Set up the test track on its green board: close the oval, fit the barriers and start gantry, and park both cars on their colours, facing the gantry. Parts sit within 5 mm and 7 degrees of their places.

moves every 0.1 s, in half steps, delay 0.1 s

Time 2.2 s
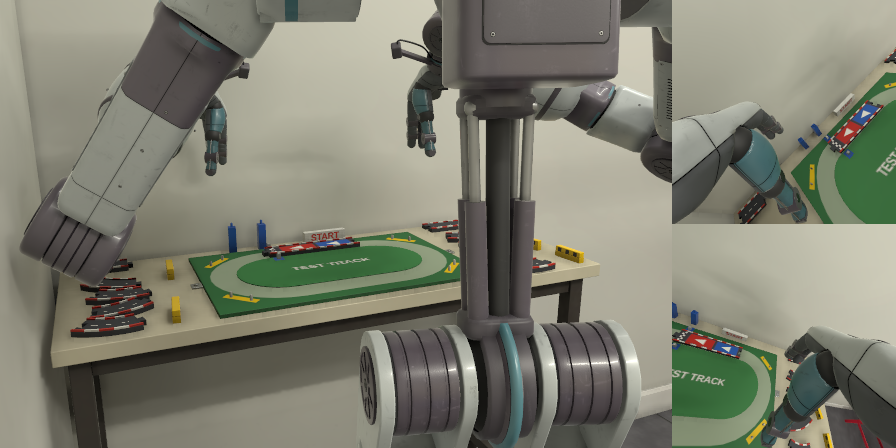C515 R544540570500600500493500600119t521486652i530630654m506630655e645533505 L437549568500600500508500400119t521513652i530370654m506370654e415552447

hold
B501499501
B502495503
B505490507
B507484510
B510479513
B512475516
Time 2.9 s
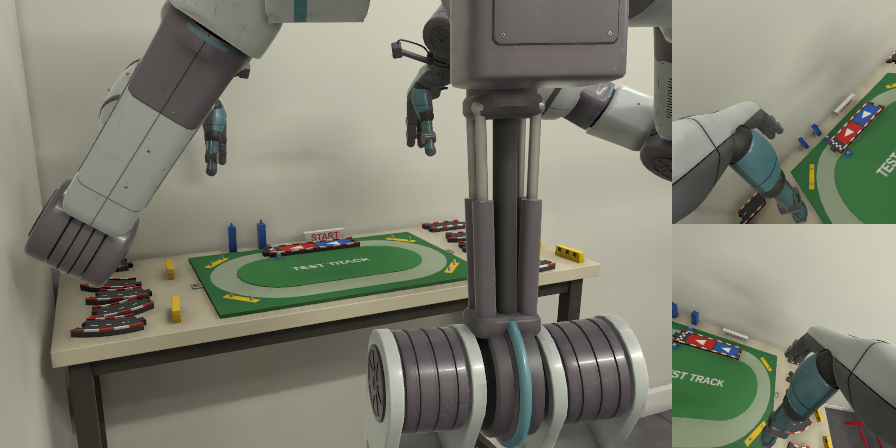C515 R545540572500600500491500600119t521486652i530630654m506630655e648533511 L438549568500600500510500401119t521513652i530370654m506370654e420552447

B514471519
B515468522
B517465523
B518463524
B519461525
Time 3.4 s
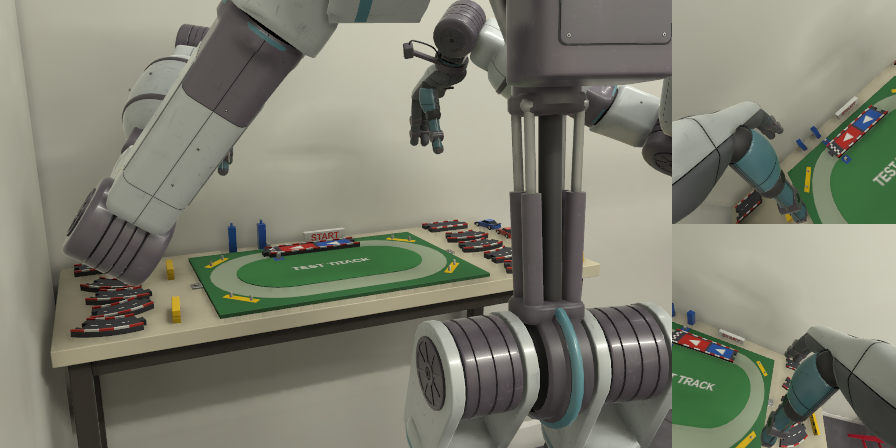C515 R549540581500600500484500599119t521486652i530630654m506630655e656533528 L442549570500600500517500402119t521513652i530370654m506370654e433552448

B519461526
B519461526
B518462526
B518463525
B517465523
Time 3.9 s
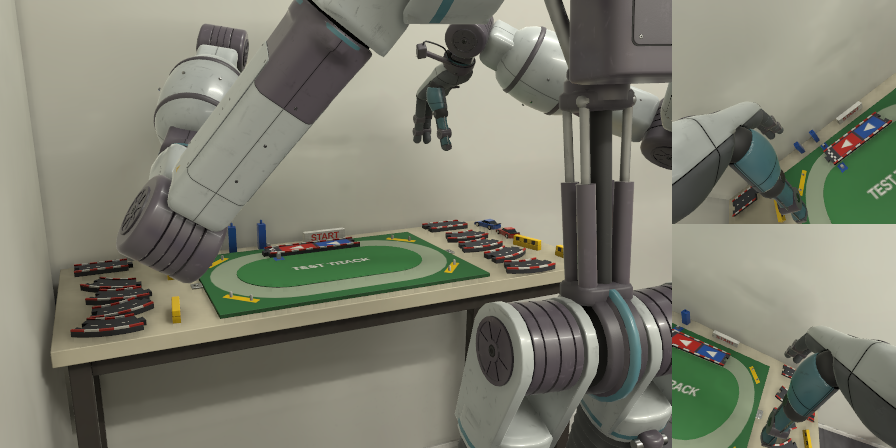C515 R553540593500600500475500597119t521486652i530630654m506630655e664533550 L448549572500600500526500404119t521513652i530370654m506370654e450552449

B516467521
B514471519
B512475517
B509480514
B507484510
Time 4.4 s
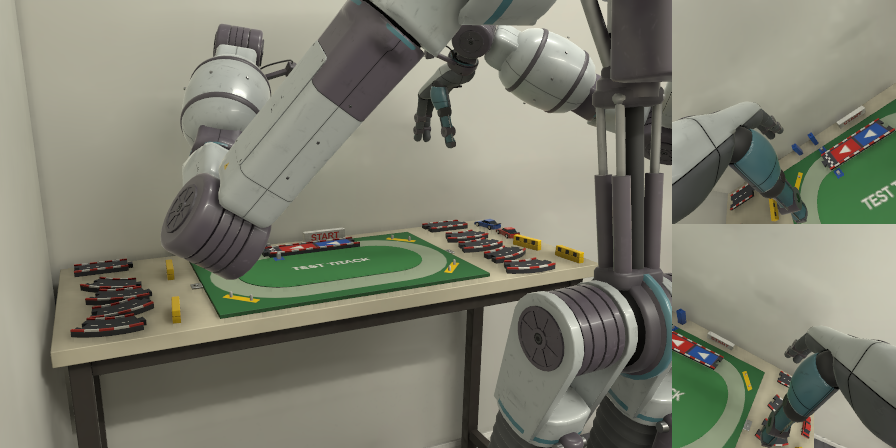C515 R555540602500600500468500595119t521486652i530630654m506630655e669533566 L452549574500600500533500406119t521513652i530370654m506370654e461552451

B505490507
B503495503
hold
hold
hold
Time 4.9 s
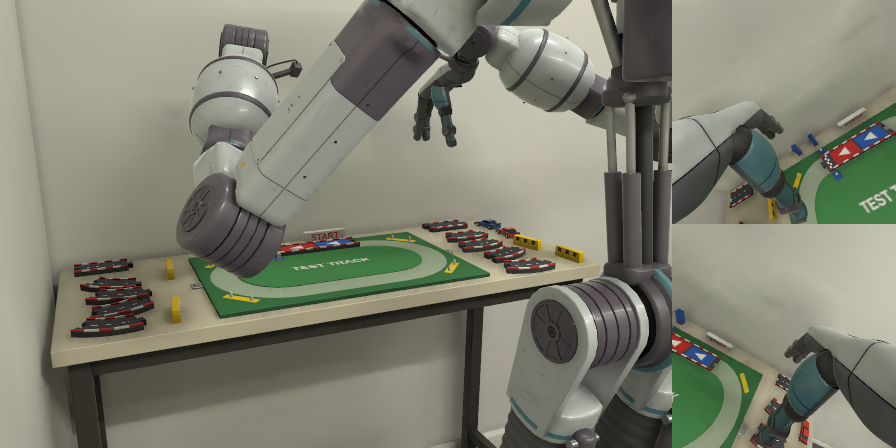C515 R556540605500600500466500594119t521486652i530630654m506630655e670533569 L453549575500600500534500406119t521513652i530370654m506370654e464552452

hold
hold
hold
hold
hold
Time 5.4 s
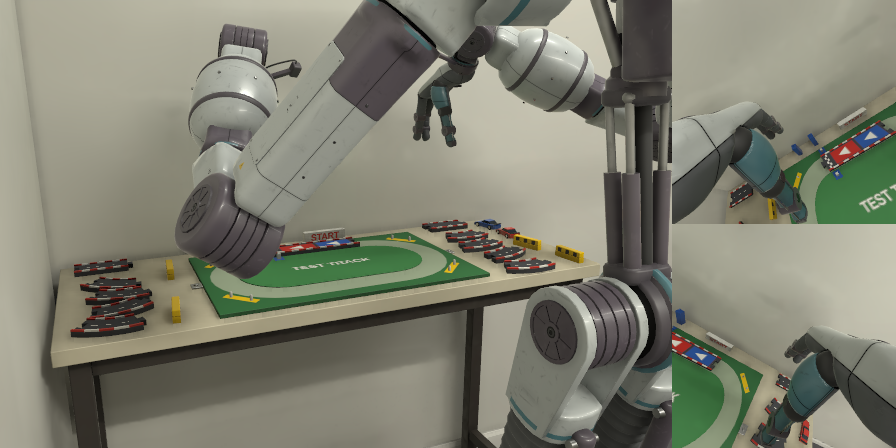C515 R556540604500600500466500594119t521486652i530630654m506630655e670533569 L453549574500600500534500406119t521513652i530370654m506370654e464552452

R502506499500488500500t500501500i500499500m500499500 L494506483t500499500i500501500m500501500
R506512500500474500500t500504501i500496501m500496500 L487512466t500496501i500504501m500504500
R515522499500458500500t500507501i500493501m500493500 L476522443497498499500t500493501i500507501m500508500
R518528497500444500500t500509501i500491501m500490500 L470528426t500491501i500509501m500510500
R521534499498434501500t500510500i500490500m500489500 L465534413t500490500i500510500m500510500
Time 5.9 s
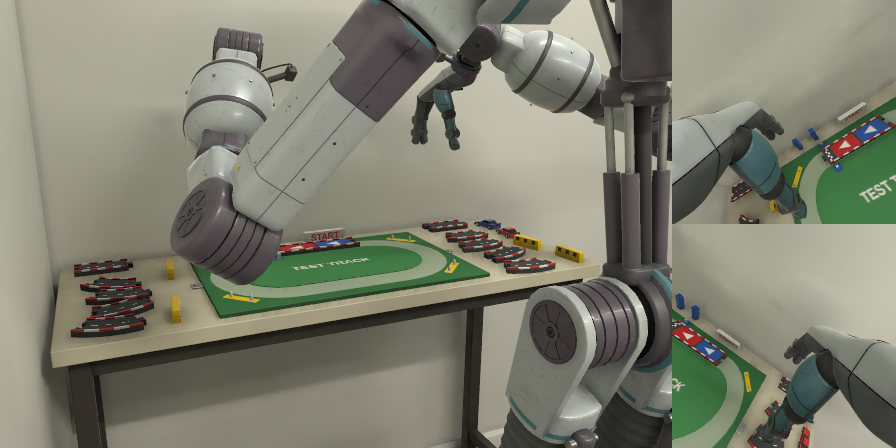C515 R557543604500600500447500585111t522492653i530623655m506625654e679531567 L449552566500600499535499406111t522508653i530377655m506376654e463553441

R522536500499428503500t500510500i500491500m500489500 L462536405498498501500t500490500i500509500m500510500
R522536500499426503500t500510500i500491500m500490500 L460536404497496499500t500490500i500509500m500510500
R522538502499424503500t500510500i500490500m500490500 L460538404t500490500i500510500m500511500
R522538502498424501500t500511500i500490500m500490500 L460540404497498499500t500489500i500510500m500511500
R522540500498426501500t500504500i500499500m500499500 L460540404496498500500t500496500i500501500m500501500
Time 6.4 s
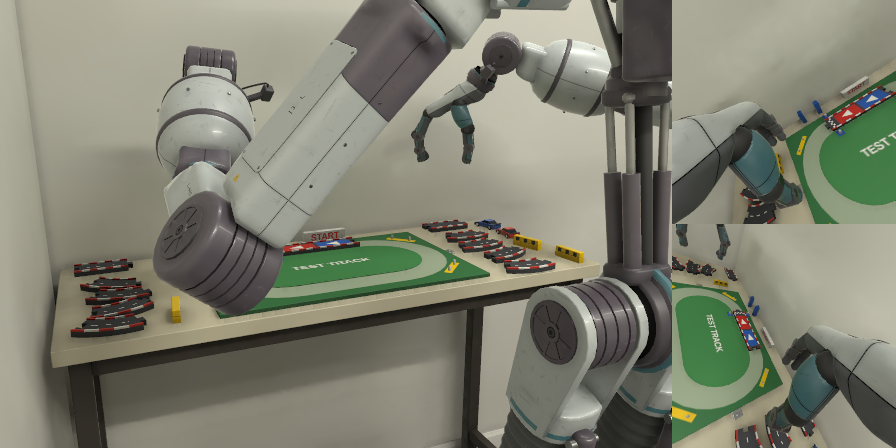C515 R562552604500600500407500537078t522509653i530607655m506607654e693524565 L440561542501600498537498407078t522491653i530393655m506393654e467552414

R520538501498426501500t500514500i500494500m500496500 L462538403t500486500i500507500m500504500e532496415
R520538501496426501500t500501500i500498500 L460538404496498500500t499500500i500502500
R520538503496426501500i500500499m500499500 L462538403t500501500i500499500m500501500
R520538501498424501500t500497500i500500499m500498500 L460538404497496499500t500503500i500500499m500501500
R519538499498424501500t500499500i500499500m500499500 L460538404497496499500i500501500
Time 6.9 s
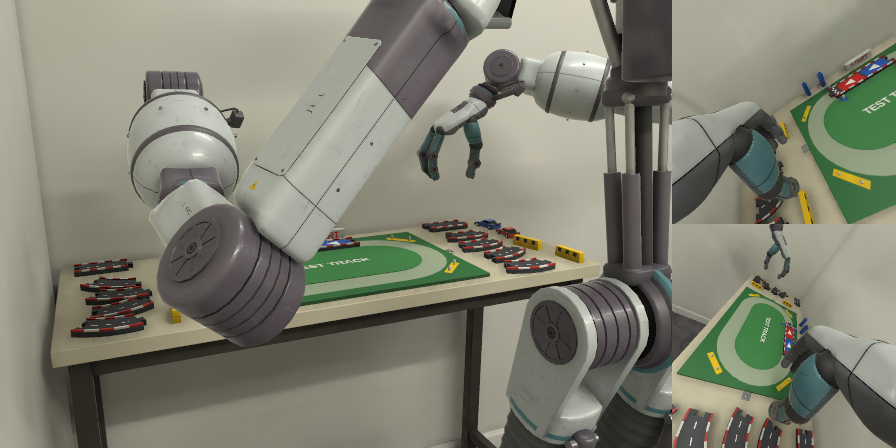C515 R567562604500600500404500473068t521515653i530603654m506603655e691523567 L430571518502600496538496408068t521485653i530397655m506398654e476551393

R519538499498424501500 L460538404i500502500
R519540499499426498500 L462538403496498500500
R522540500499424498500 L462540403
R520536501499424498500 L465542411496498500500
R520538501499424498500 L465546417
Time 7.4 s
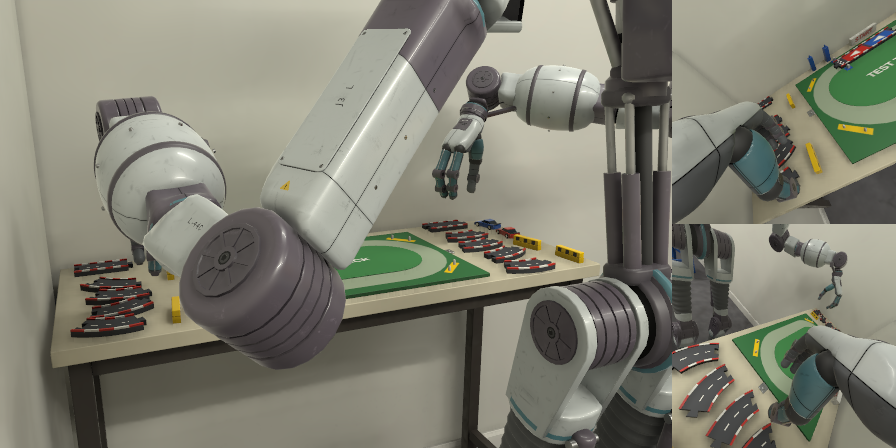C515 R573572604499600499440499420067t521514653i530601655m506602655e679523573 L420580493503600494540494409066t521485653i530399655m506398655e486548377

R519538499499424498500 L472550436498498501500
R519538499499424498500e450484525 L480554452
R519542499499426498500e458462535 L490550474
R520546501499430498500e463444539 L496538489
R518554502499440498500e467454532 L500522500
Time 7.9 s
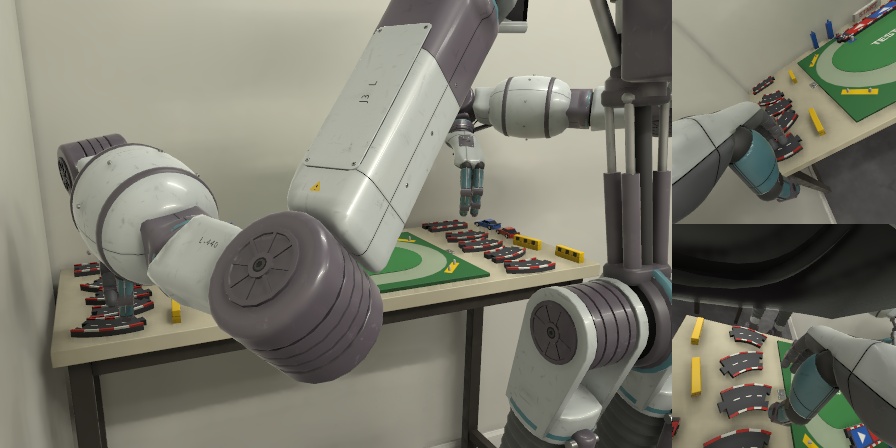C515 R577582603499600498501498400067t521515653i530601655m506602655e668517580 L414593480503600493541493409066t521485653i530399655m506399655e492548373

R513558501499454498500e470468522 L501508502
R507554497499474498500e478488510
R504540499502490499500
R502520499
hold
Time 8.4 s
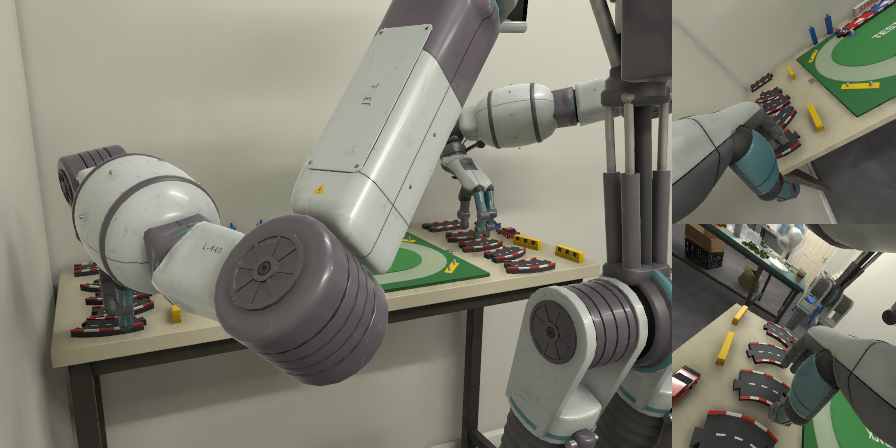C515 R580594603500600498529498404067t521515653i530601655m506602655e663514582 L414595480503600493541493409066t521485653i530399655m506399655e493548373

hold
hold
R498500501
hold
hold
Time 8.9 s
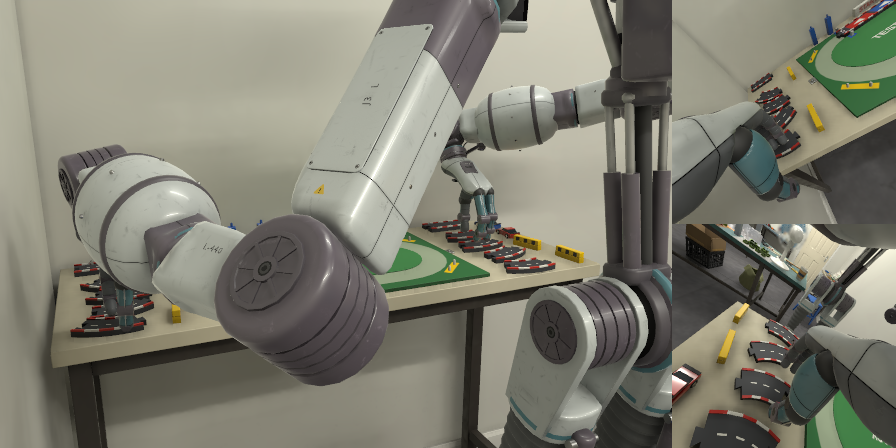C515 R580594603500600499528499404067t521515653i530601655m506602655e663514582 L414595480503600493541493409066t521485653i530399655m506399655e493548373

hold
R500514500 L497510499499502498500
R502530499 L495522498
R502540499 L496528500499502498500
R500534500t500501500i500498500m500498500 L497524499500502500500
R501522502t500505500i500495500m500495500 L505512490
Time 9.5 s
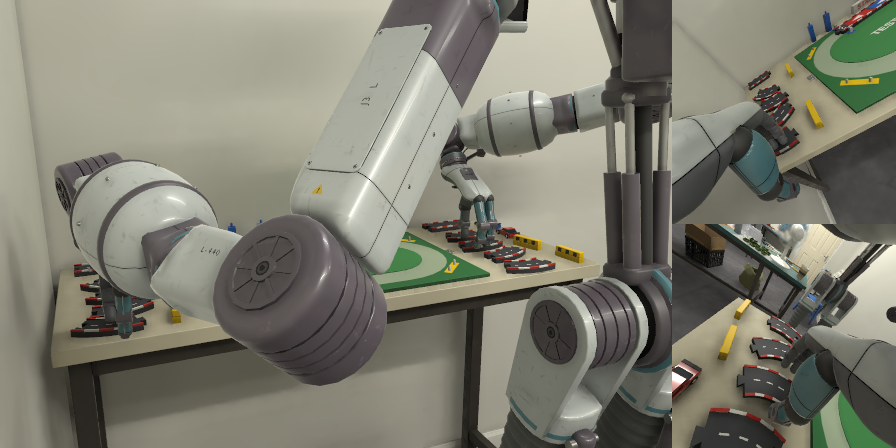C515 R580600603500600498528498404067t521515653i530601655m506602655e662517581 L414599480504600493540492409066t521485653i530399655m506399655e492549374

Rt500508500i500492500m500492500 L511506477
Rt500511500i500490500m500490500 L515502467
R501506497t500511500i500495500m500494500 L515502465
Rt500510500i500495500m500495500 L513502465
R501506497497500499500t500501500i500498500m500499500 L511500472
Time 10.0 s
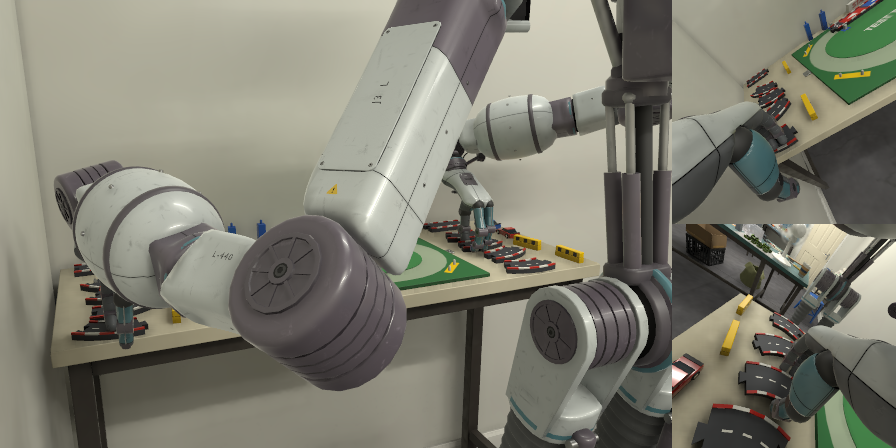C515 R580601604500600500528500404050t521521654i530591655m506591655e662517581 L416599473503600493539492408066t521485653i530398655m506399655e498547368

Rt500504499i500495499m500498499 L506488483
R499502498t501509498i500493498m500497498 L500476500
R498488501t501512498i500493499m500497499 L490470525503500501500
R494468500497506499500t501514498i500493499m500496500 L481476546506500504500e481516530
R469450497500522500500i500492499 L476486556510500505500e480520537
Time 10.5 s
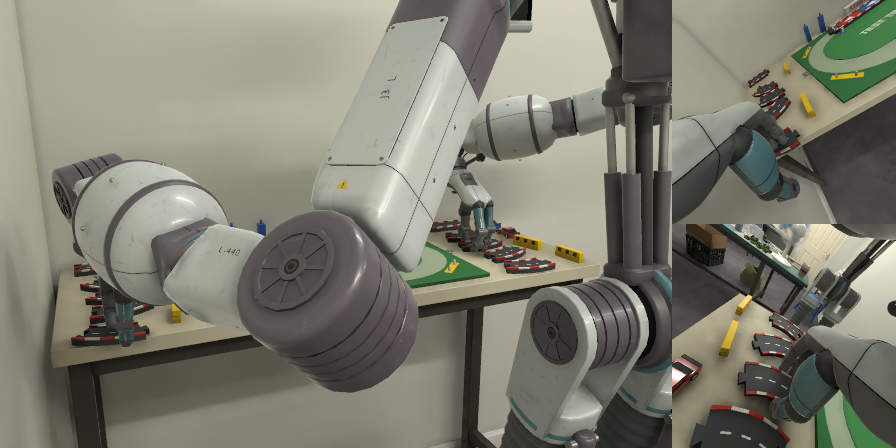C515 R580600603500600499528499404048t521522653i530590655m506590654e662517581 L416595473502600494540494408066t521485653i530399655m506399655e497547369

R439448491501538502500t501512498 L477496553510500503500e482520537
R410464482501554504500m500496499e483506500 L482506539507500502500e486514526
R396478484501566504500e482512496 L488508526505500502500
R390488481502572506500 L496508512
R390492479502572506500
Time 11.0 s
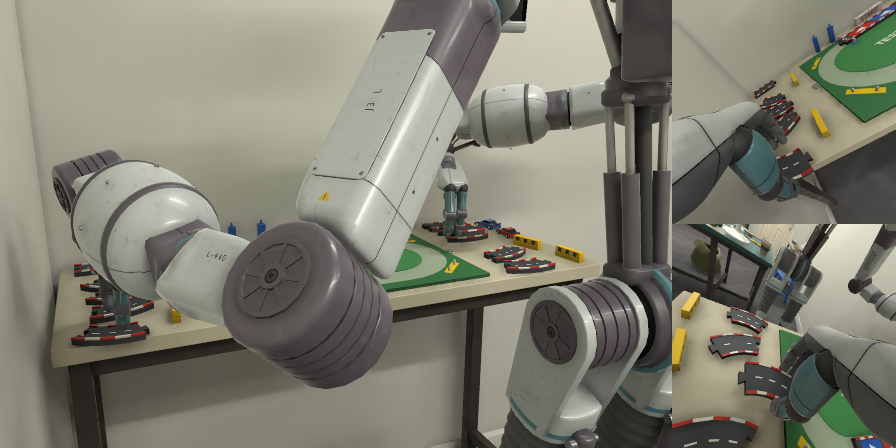C515 R561591601499600501486500401047t521522653i530589655m506590655e658518581 L412595484500600500540500408066t521485653i530399655m506399655e494551375

R390492481503572507500 L500498500
R387490483502572510500e489524487
R388494480502572510500
R387492483502570510500
R389494482500570511500
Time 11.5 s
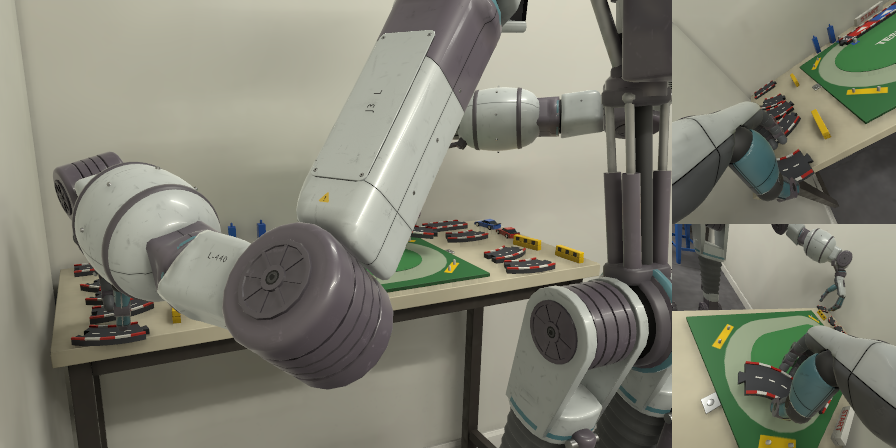C515 R532589596496600504431500428047t521522653i530589655m506590655e653524578 L412595484500600501540500408066t521485653i530399655m506399655e494551375

R388492480500572511500
R389492482500572511500
R388492480500572513500
R388494480500572513500
R385490479500570513500
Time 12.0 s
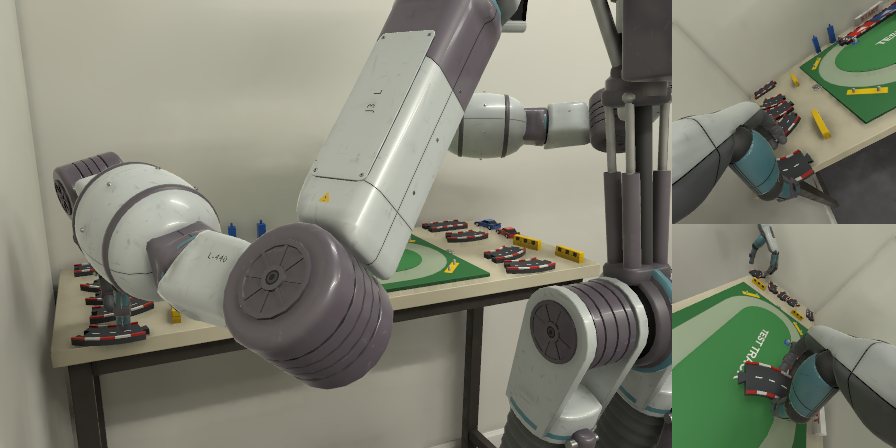C515 R504587592492600506402493482047t521522653i530589655m506590655e643532574 L412595484500600500540500408066t521485653i530399655m506399655e494551375

R385490479500570513500
R386490481500572513500
R386492481499572513500
R386492481499572513500
R388496480499570513500e371546407
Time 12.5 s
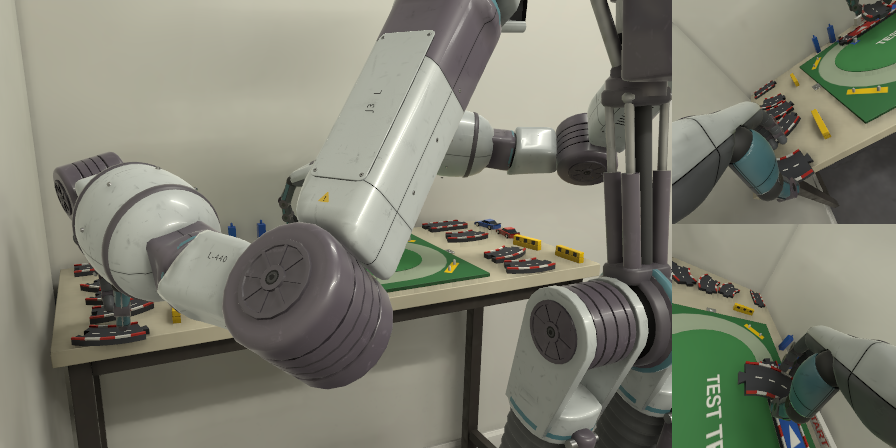C515 R476585588487599509411485542047t521522653i530589655m506590655e617548557 L412595484500600500540500408066t521485653i530399655m506399655e494551375

R392504480498568511500e373518424
R409518485500556511500e392490457
R429530488501544508500e416474482
R462538495502526506500e455472504
R485534499503512501500e480476514
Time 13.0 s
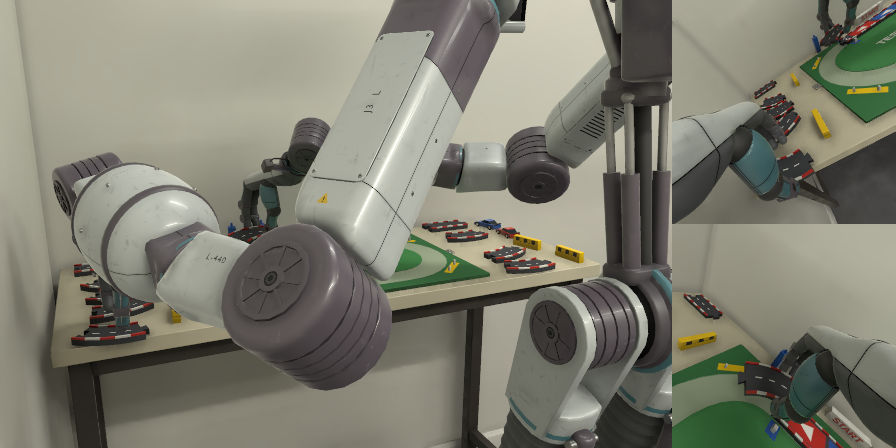C515 R453589584484598512442481579047t521522653i530589655m506590655e593546547 L411595484500600500540500408066t521485653i530399655m506399655e494551375

R501522502e497486514
Re500494506
hold
hold
R500502500
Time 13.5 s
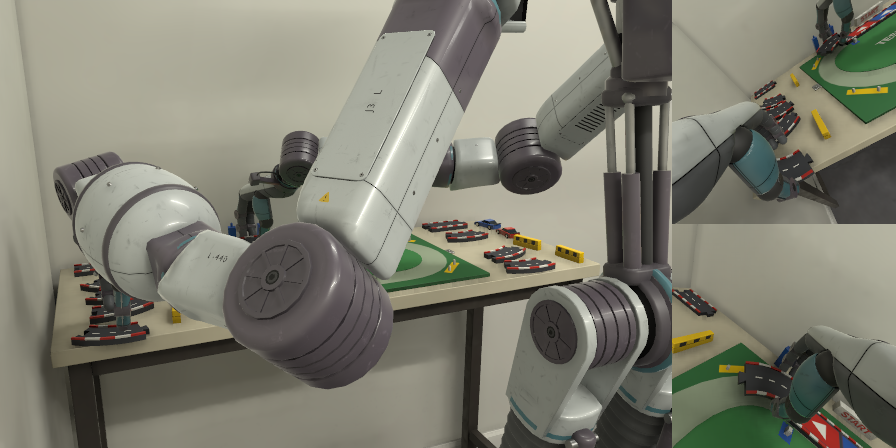C515 R452592584484598514444480581047t521522653i530589655m506590655e592544549 L412595484500600501540501408066t521485653i530399655m506399655e494551375

hold
hold
hold
R500508496498498501500e503498507
R504516492e505494513
R505516496t500512499e506490515
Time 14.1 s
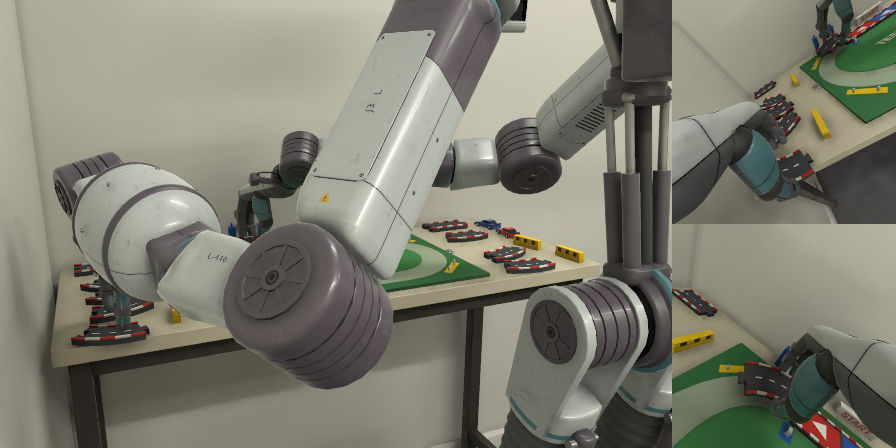C515 R452594584484598513444480580047t521522653i530589655m506590655e593544550 L412595484500600500540500408066t521485653i530399655m506399655e494551375

R502508499e501486515
R500508500e499484513
R499512498e499486513
R500506504499498498500e500484517
R502504506e501482519
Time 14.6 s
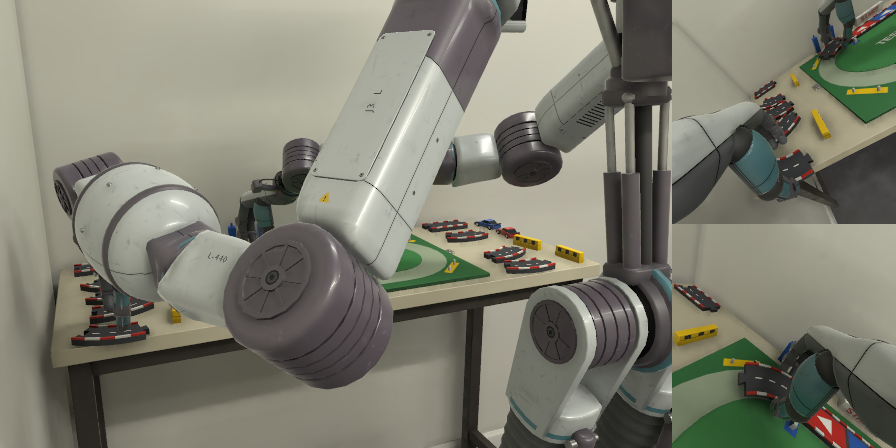C515 R453596583484598513444480580047t521522653i530589655m506590655e593540554 L412595484500600500539500408066t521485653i530399655m506399655e494551375

R503502507497498497500e499480520
R501500508497500497500e494476519
R498504507493500494500e487474516
R496504506493500492500e482472515
R495504504492500490500e479470512
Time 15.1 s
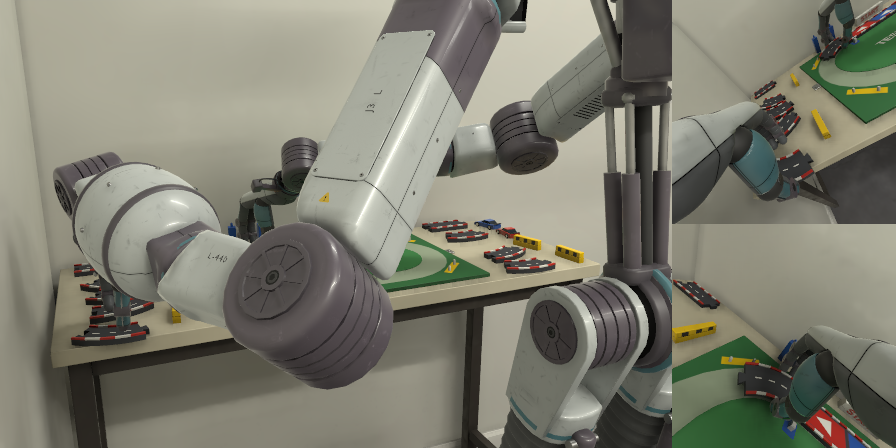C515 R453597585487599510442485580047t521522653i530589655m506589654e591534558 L412595484500600500540500408066t521485653i530399655m506399655e494551375

R497506503492500490500e476470511
R497508503491500488500e475470507
R497508503491502488500e474472505
R497510503488502490500e475478503
R499510503486500492500e481476505
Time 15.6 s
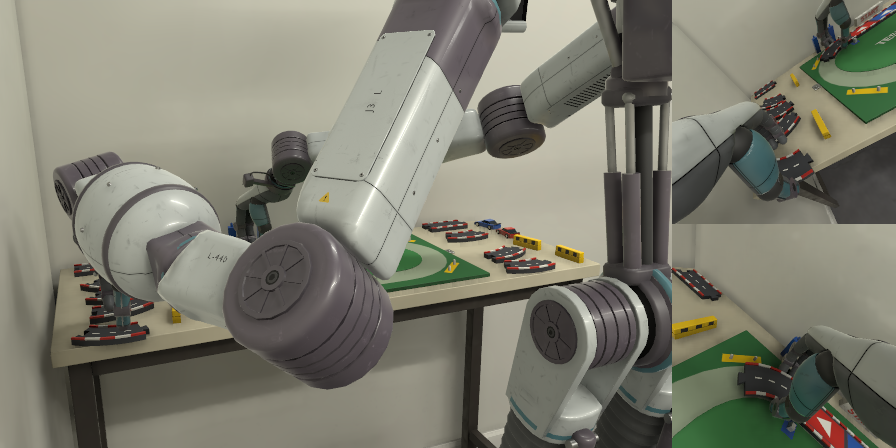C515 R452598585497600502442496582047t521522653i530589655m506589654e584527560 L412595484500600500540500408066t521485653i530399655m506399655e494551375

R501508502490500495500e489482506
hold
hold
hold
hold
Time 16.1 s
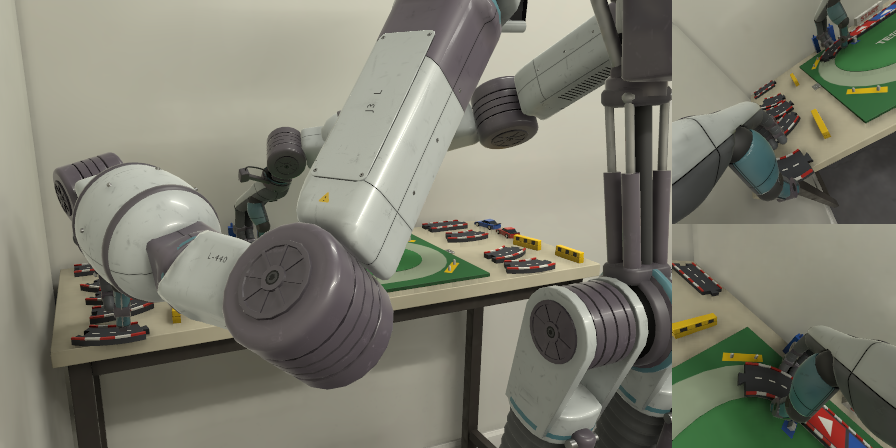C515 R452599585500600496442503582047t521522653i530589655m506590654e583524561 L412595484500600500540500408066t521485653i530399655m506399655e494551375

R500504500
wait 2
R500502500t500506499i500496499m500498499 L500508500500504500500
Rt500499500i500499500m500499500 L502516499501510502500
Ri500501500m500501500 L502524499501510502500
L502526499500508500500
Rt500499500i500501500m500502500 L500528500
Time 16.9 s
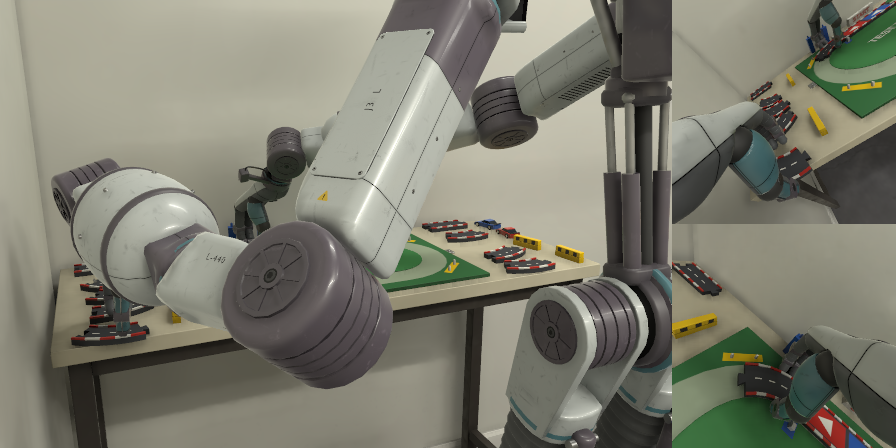C515 R452599585500600496442503582050t521520653i530590655m506590654e583524561 L412599484499600501535501406066t521485653i530399655m506399655e494550375

R500498500i500502500 L500524500500502500500t500499500i500502500m500502500
R500484500t500495500i500506500m500506500 L500518500t500495500i500505500m500505500
R504464500500498500500t500498500i500505500m500504500 Lt500492500i500508500m500508500
R529448498500486500500t500497500i500505500m500505500 Lt500490500i500510500m500510500
R557448492500470500500t500496500i500506500m500506500 Lt500499500i500503500m500502500
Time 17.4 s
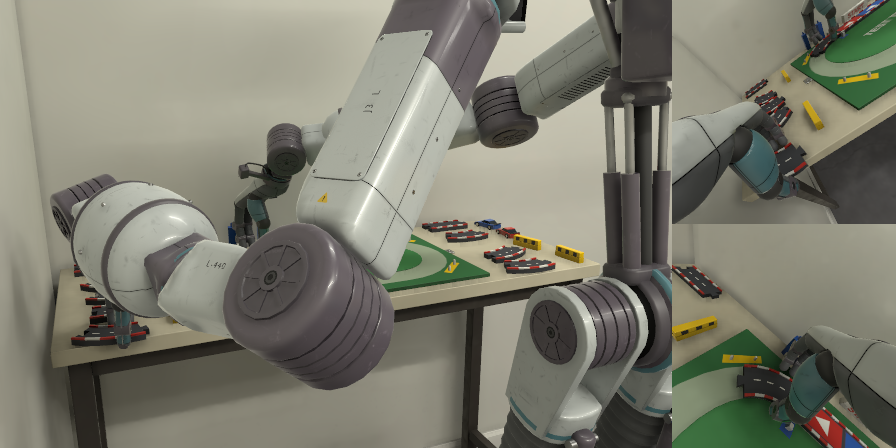C515 R453594585500600496441503581058t521517653i530596655m506596654e586523564 L412603484499600501533501406054t521479653i530405655m506405655e494551375

R588464489499454503500t500497500e616488570 Lt500497499i500502499m500501499
R605480489499444503500e633486570 Lt500492499i500504499m500502499
R615494487499440503500e638482561 Lt501489498i500506499m500503499
R613496483498440501500 L501498502
R614496485498440501500 L501482502t501489498i500508499m500505499
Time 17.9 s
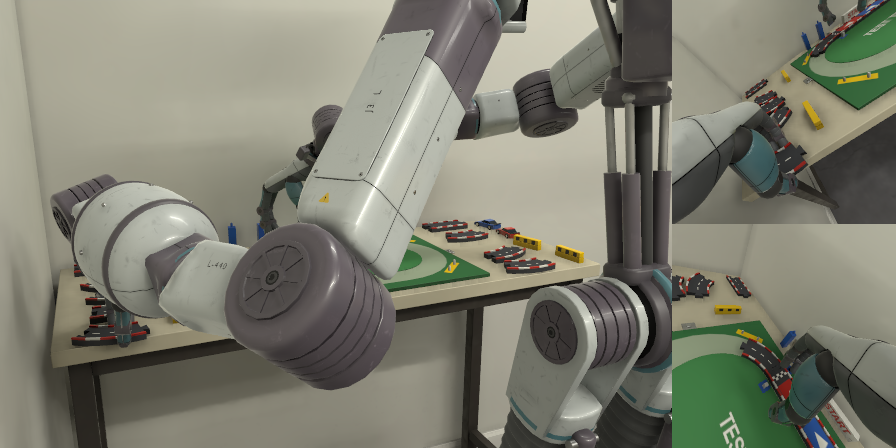C515 R476588582499600498413500549067t521514653i530601655m506601654e618519579 L412603484499600501533501406049t522476653i530407654m506407654e494551375

R612498486496438501500 L503464507498506501500m500506499
R614500485496438501500e610452536 L514450531499524503500t500490499
R614498485496440501500e599446531 L527448560498544505500t500489499m500505499
R613498488498440501500 L537460589496562508500
R613500488498440501500 L543474604496572508500
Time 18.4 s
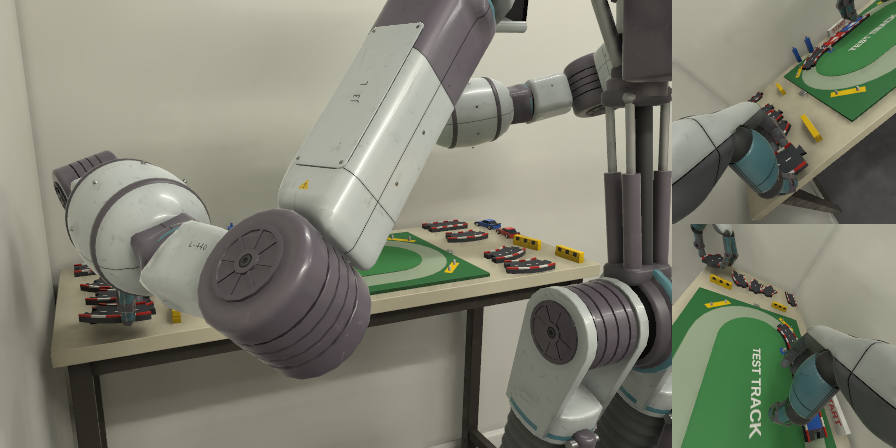C515 R505587578499600499400499499067t521514653i530601655m506601654e645508587 L416593492497600500513501401049t522477653i530409654m506408654e482545377

R612500486496438500500 L545484609494578507500e390462571
R612500486496438500500 L548486610493578505500e392464589
R610498487497440499500 L547488608493578505500e399466602
R608498487498442501500 L546486607493574505500e401456607
R599500484497448499500 L541490593491568505500e409452605
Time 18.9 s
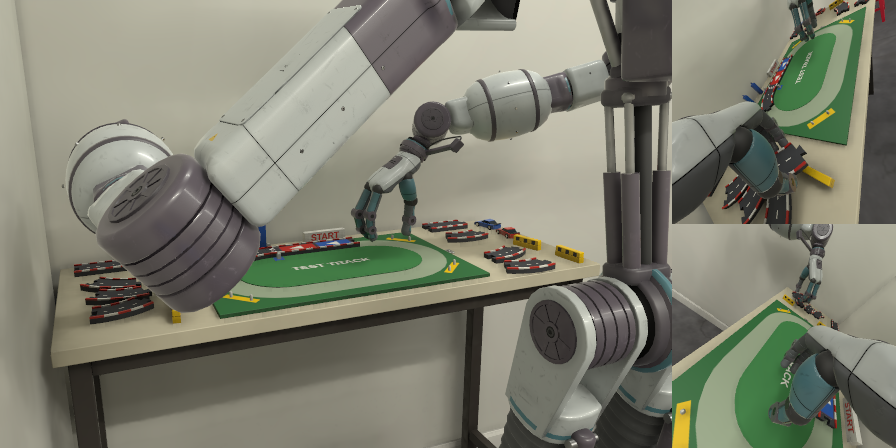C515 R532586575499600499414499449067t521514653i530601655m506601654e664503587 L427589519490599499449494414049t521477653i530409654m506408654e456535399

R588500489497454499500 L535490583493560505500e427458602
R579498490497456499500 L534492575493554503500
R577498490500458500500 L532492575493552503500
R579502490499458498500 L534498575491554504500
R583502488499454498500 L534502575491552504500
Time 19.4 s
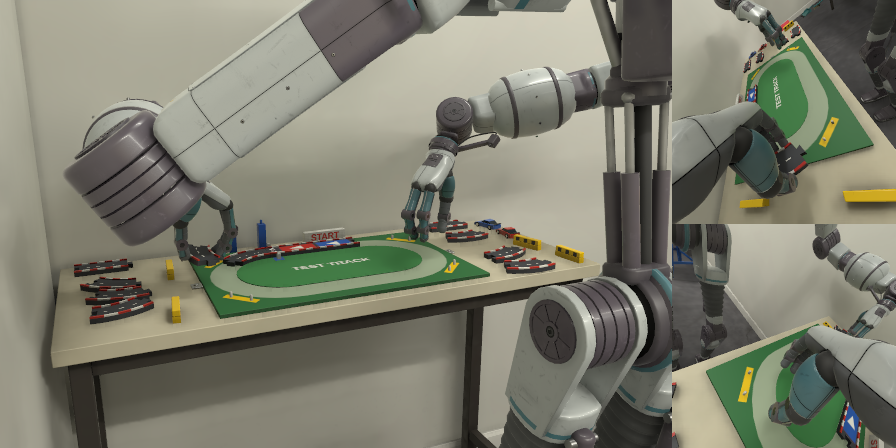C515 R554586571499600499441498419067t521514653i530601655m506601654e675503584 L436588539485599498414486450049t521477653i530409654m506408654e444531427

R596498488499448498500e535484496 L531512572491550504500
R606498486500442500500e539478496 L527528560493542503500
R612498486499440498500e542478493 L518536536494524502500
R612498486499440498500e540480492 L507530514499508503500
R610502485499440498500e539480490 L500518500501502502500
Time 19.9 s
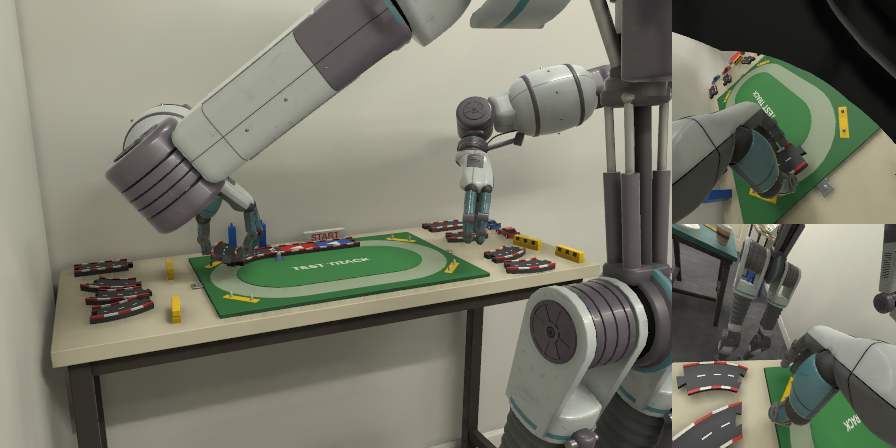C515 R579586568499600499484499401067t521514653i530601655m506601654e685498582 L442593553482598497403481483049t521477653i530409654m506408654e446534447

R603512483499444498500e535486491
R585526487499454498500e524494491
R564538493499466498500
R535540497499482498500
R514536497501492497500
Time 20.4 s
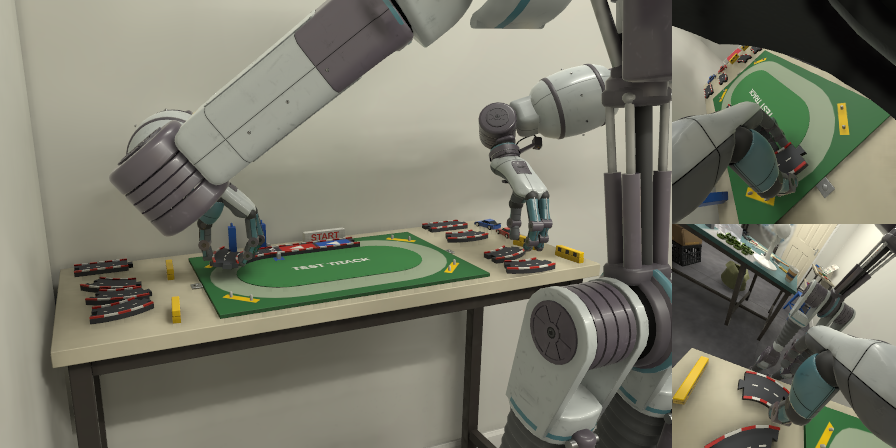C515 R600591566499600499523499403067t521514653i530601655m506601654e692497579 L442594553481598498403481483049t521477653i530409654m506408654e446535447

R501522497
hold
hold
hold
hold
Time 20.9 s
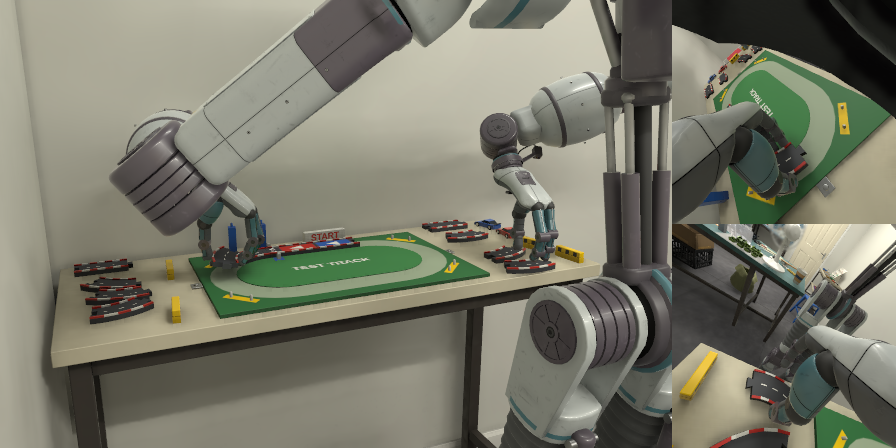C515 R601594565500600499525499403067t521514653i530601655m506601654e691498579 L442594553481598497403481483049t521477653i530409654m506408654e446535446

hold
hold
R500514500 L499508498500502500500
R502530499 L500514496503502501500
R502540499 L501516497
R500536500t501503500i500498500m500498500 L502508499
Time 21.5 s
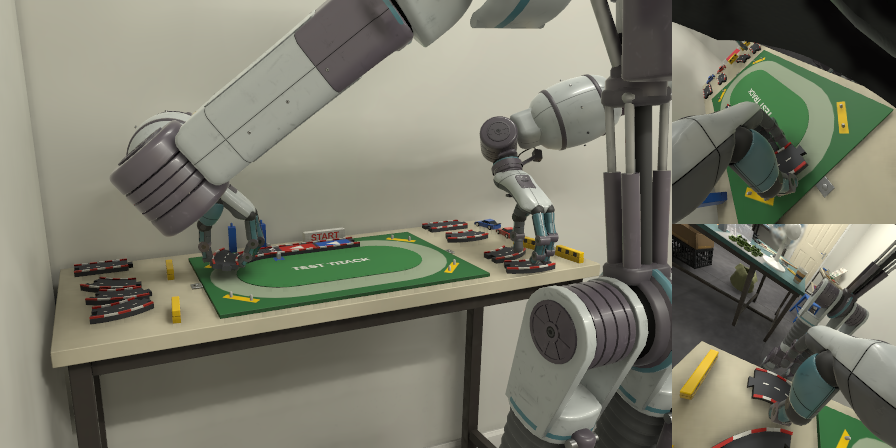C515 R601598565500600499525499403067t521514653i530601655m506601654e690501579 L442597552481598498403481484049t521477653i530409654m506408654e447535445

R500524500t501507500i500495500m500495500 L500506500
Rt500510500i500492500m500492500 L500510500
R501506497t500512500i500490500m500490500 L499510503
R501506497497500499500t500511500i500495500m500495500 L498506505
R501506497i500495500m500495500 L496500506499498498500
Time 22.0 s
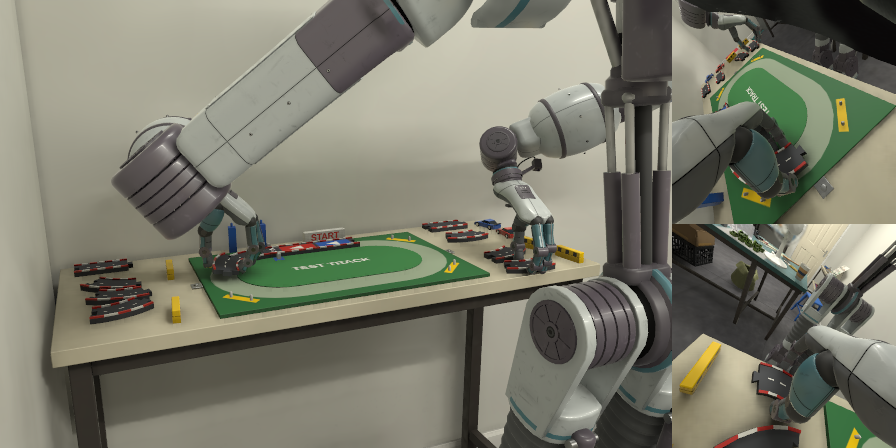C515 R601602565500600500525500403051t521521654i530592655m506592654e690502579 L442599553481598499403481484049t521477653i530409654m506408654e447536446

Rt500502500i500498500m500499500 L493500505500498496500
Rt501505499i500495499m500498499 L493502505502500493500
R501504497t501511498i499493499m500497499 L493502503501500491500
R500488500497502499500t501513498i499493499 L494504502502500489500
R496468501497506499500t501514498i500492499m500496500e504482505 L494504500501502487500
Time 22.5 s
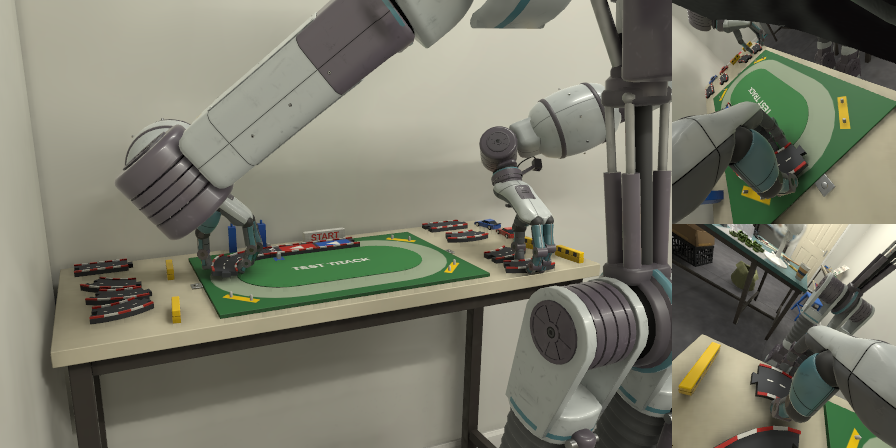C515 R601602565500600500525500403048t521522653i530590655m506590654e690502579 L441599553486599499402486483049t521477653i530409654m506408654e448537448

R479450512497526499500i500491498m500495499e508476505 L496506500501502487500
R460448524497548499500e511482500 L496506500501502487500
R446466533497566497500e509496496 L497510499500504483500
R441482537497574497500e509502495 L494508500498504484500
R439494538497578497500e511506494 L496506501498502490500
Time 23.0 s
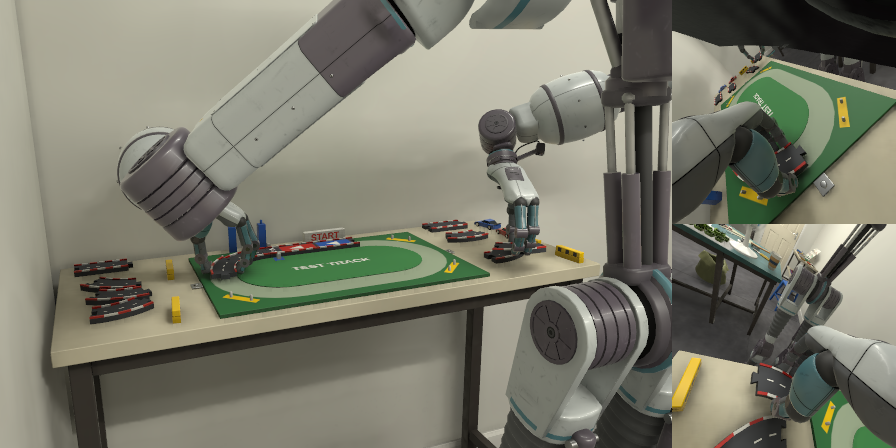C515 R593592570502600498489498401047t521522653i530589655m505590654e692498579 L441601553500600500401500485049t521477653i530409654m506408654e449538452

R437494538497578499500e512506491
R437494536499578498500e512504491
R437494536499578498500e511502494 L500502500500500500500
R437496538500578496500
R437496538500578496500
